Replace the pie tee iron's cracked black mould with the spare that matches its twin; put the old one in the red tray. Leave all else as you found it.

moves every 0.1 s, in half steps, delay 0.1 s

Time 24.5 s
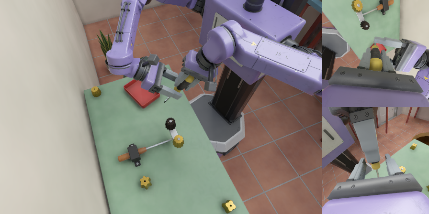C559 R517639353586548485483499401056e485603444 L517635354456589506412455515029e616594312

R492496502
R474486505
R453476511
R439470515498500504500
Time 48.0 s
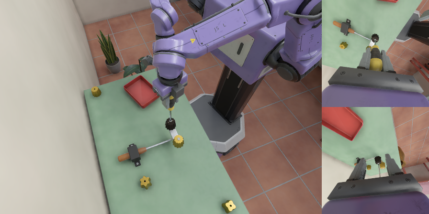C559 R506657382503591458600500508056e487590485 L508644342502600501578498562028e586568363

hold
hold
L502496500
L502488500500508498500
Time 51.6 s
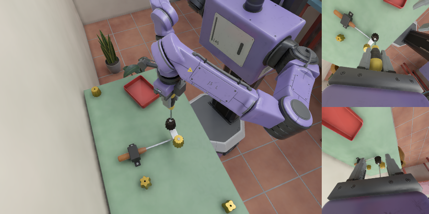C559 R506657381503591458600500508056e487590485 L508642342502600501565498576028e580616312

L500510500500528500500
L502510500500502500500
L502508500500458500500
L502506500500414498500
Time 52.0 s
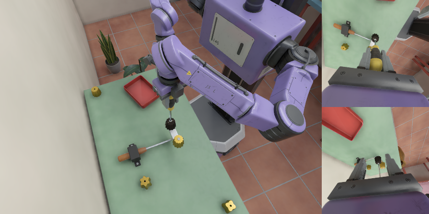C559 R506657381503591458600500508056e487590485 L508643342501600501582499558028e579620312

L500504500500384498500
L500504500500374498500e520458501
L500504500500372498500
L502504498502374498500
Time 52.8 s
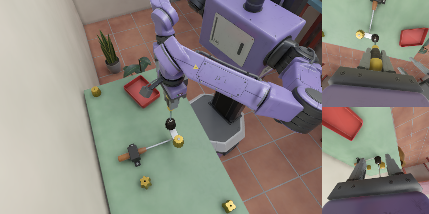C559 R506657381503591458600500508056e487591485 L508643342499600501448498586028e586606313

L500504502500374500500
L502504502500374500500
L500504500500374500500e513458519
L500504500502374500500
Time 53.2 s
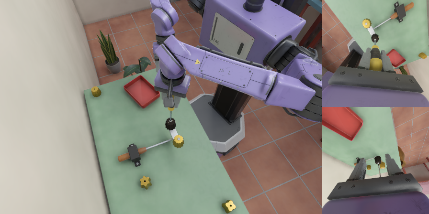C559 R506657381503591458600500508056e487590485 L509643342498600500403498523028e589598316

L500504500500374500500
L500504502500374500500e510456532
L500504502500374500500
L498504500500374500500
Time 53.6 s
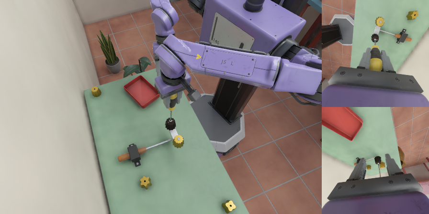C559 R506657382503591458600500508056e487590485 L509643342499600499416498446028e591590321

L498504500500374500500e502456542
L498504500498374500500
L498504500498374500500e501460546
L500504500498372500500
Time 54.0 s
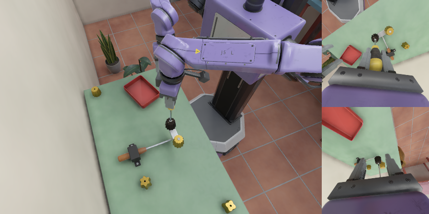C559 R506657381503591458600500508056e487590485 L509643342500600498480498402028e591582328

L500504500498372500500e497464552
L500504500498374500500
L498504498498374500500
L498504498498374500500e489474561
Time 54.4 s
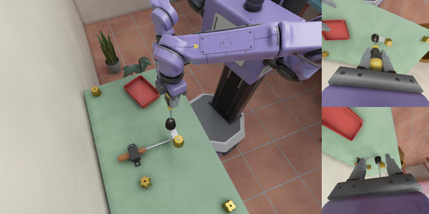C559 R506657381503591458600500508056e487590485 L509643343501600498548498412028e591575338

L498504498498374498500
L500504498498374498500
L500504498498374500500
L502504498498374500500e487486561
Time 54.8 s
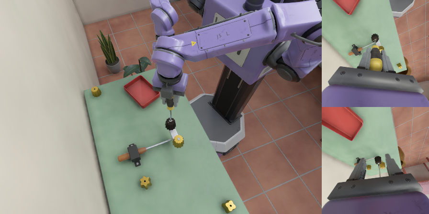C559 R506657381503591458600500508056e487591485 L508643343502600500599498483028e589570349

L500504498498374498500
L500504498500382498500
L500504498500420498500
L502504500498462498500
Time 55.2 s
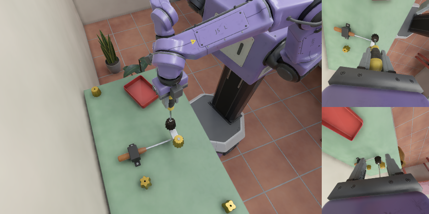C559 R506657381503591458600500508056e487591485 L508643342502600501587498550028e587568360

hold
hold
hold
L502496500500500498500
L502488500500508498500
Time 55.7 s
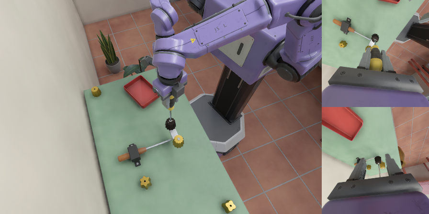C559 R506657381503591458600500508056e487591485 L508643342502600501577498563028e586568362

L502486500500546498500
L502490500500590500500e513502453
L502496502500620500500e517506439
L502500500502630500500
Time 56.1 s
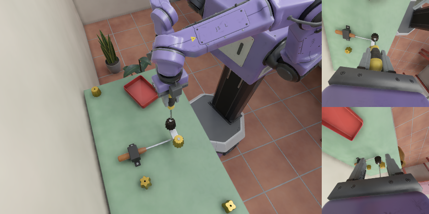C559 R506657382503591458600500508056e487591485 L508642342502600500595498532028e587568359

L502500500502630500500
L500500500502630500500
L502498502500630500500e511522437
L502500500500630498500
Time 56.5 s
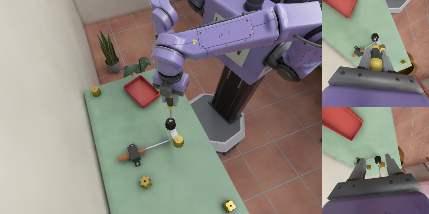C559 R506657381503591458600500508056e487590485 L508642342502600499587498452028e590570348

L502500500500630500500
L502500498502630500500e507534438
L502500500502630500500
L500498500500630500500e501542442
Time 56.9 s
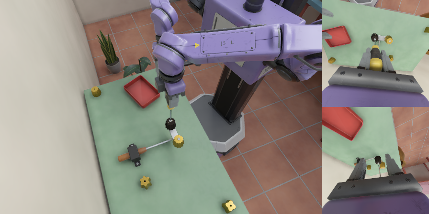C559 R506657381503591458600500508056e487590485 L509642342500600498523498403028e591576336

L500500500500630500500
L500500500500630500500
L500500498500632500500e495548454
L500500498500632500500
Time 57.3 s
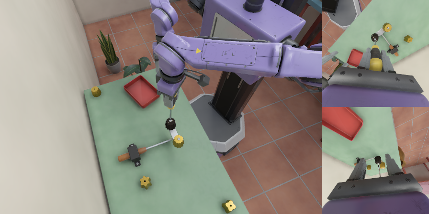C559 R506657381503591458600500508056e487590485 L509642342499600499443498418028e591583326

L500500498500630500500
L500500500500630500500e488548467
L500500502500630500500
L498500500500630500500
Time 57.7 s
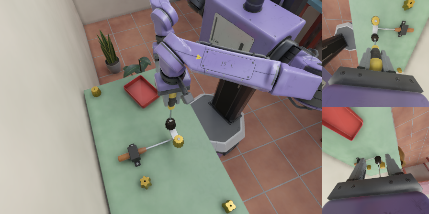C559 R506657381503591458600500508056e487590485 L509642342498600500401498488028e590592319

L498500500500630498500e483548479
L498498500500630498500
L500500500500630500500
L500500500502630500500e481548485
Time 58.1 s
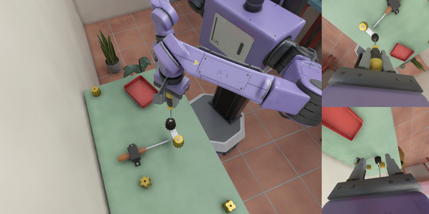C559 R506657381503591458600500508056e487590485 L508642342500600501424499565028e587601315

L500500502502632500500
L498500502502632500500
L498500502500630500500e478546495
L500500502500630500500
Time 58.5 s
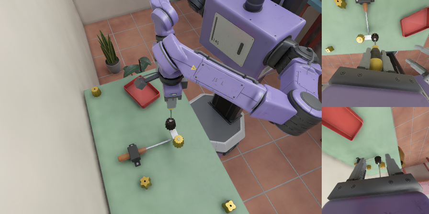C559 R506657381503591458600500508056e487590485 L508642342501600502499498600028e584609313

L500498502500630500500e484536499
L500500502500626500500
L500502502500596500500
L500506502500560498500
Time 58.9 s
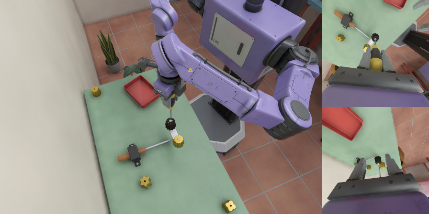C559 R506657381503591458600500508056e487590485 L508642342501600501572498570028e580616312

L502510502500528498500
L502512500500502500500
L502510500500458500500
L502506498500414498500
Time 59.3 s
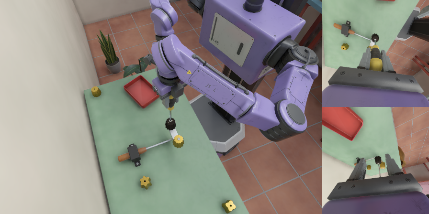C559 R505657381503591458600500508056e487590485 L508643342501600500582499558028e579620312

L500504500500384498500
L500504500500374498500e522458501
L500504500500372498500
L502504498502372498500
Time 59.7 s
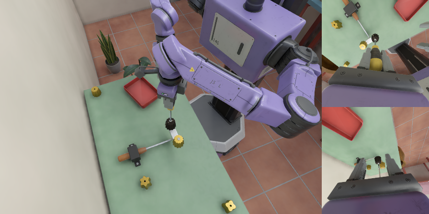C559 R506657381503591458600500508056e487590485 L508643342501600501535499594028e582613312

L502504498502374500500e520460505
L502504500500374500500
L502504500500374498500
L500504500500372498500e515458515
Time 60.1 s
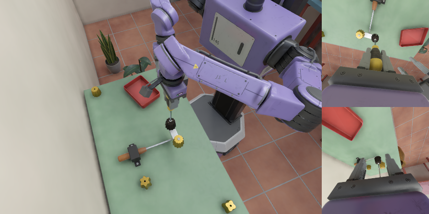C559 R506657381503591458600500508056e487590485 L508643342499600501448499586028e586605313

L500504500500374500500
L500504502500374500500
L500504500500374500500e513458521
L500504500500374500500
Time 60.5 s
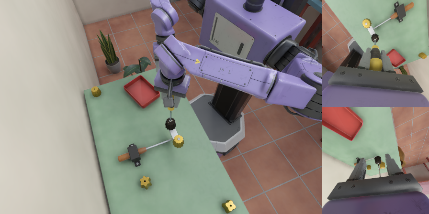C559 R506657381503591458600500508056e487590485 L509643342499600500405499532028e589597316

L500504500500374500500
L500504502500374500500e510456532
L500504502500374500500
L500504502500374500500
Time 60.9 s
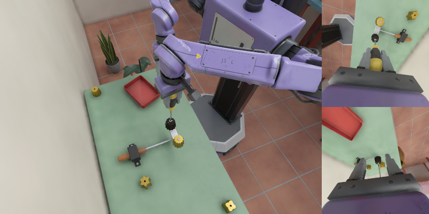C559 R506657382503591458600500508056e487590485 L509643342499600499416498446028e591589322

L498504500500374500500e502458542
L498504500498374500500
L498504500498374500500e498468540
L500504500498374500500
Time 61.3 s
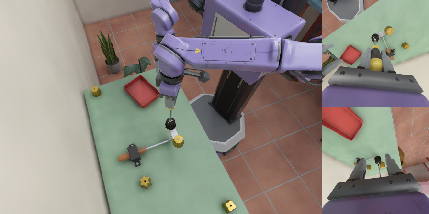C559 R506657381503591458600500508056e487590485 L509643342500600499470498404028e591581329

L500504500498374500500e497470546
L500504498498374500500
L498504498498374500500
L498504498498374498500e489472559
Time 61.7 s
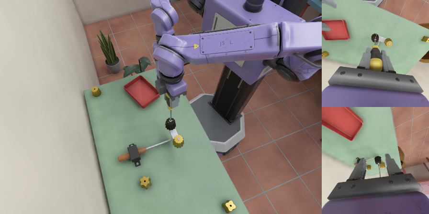C559 R506657381503591458600500508056e487591485 L509643343501600499556498417028e591575338

L498504498498374498500
L500504498498374498500
L500504498498374500500
L502504500498374500500e487486561
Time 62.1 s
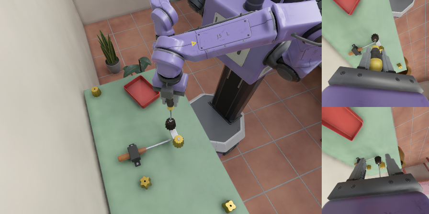C559 R506657381503591458600500508056e487590485 L508643342502600500599498483028e589570348

L500504500498374498500
L500504498498382498500
L500504498500420498500
L502504500500462498500
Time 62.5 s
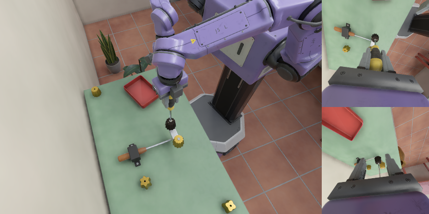C559 R506657381503591458600500508056e487590485 L508643342502600501583498556028e587568359

hold
L502504500500498498500
hold
hold
